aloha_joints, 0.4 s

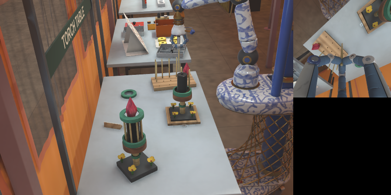R joints 22 6 2 100 -1 73 -43, 431 -141 309, 0 -2 -100, 92 39 0, 3, tips 0 -10 132, 7 4 132, -9 5 132. Torso joints 529. Base. Camera 618 1648 985, 1 -87 -49, -100 2 -6
[0.387, 0.113, 0.037, 1.751, -0.020, 1.267, -0.747, 0.02, 0.000, -0.010, 0.132, 0.007, 0.004, 0.132, -0.009, 0.005, 0.132, 0.529, 0.000, 0.000, 0.000]

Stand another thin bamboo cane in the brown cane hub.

[0.251, 0.051, 0.115, 1.654, -0.019, 1.430, -0.279, 0.00, 0.000, -0.006, 0.129, 0.001, 0.000, 0.127, -0.003, 0.001, 0.128, 0.529, 0.000, 0.000, 0.000]
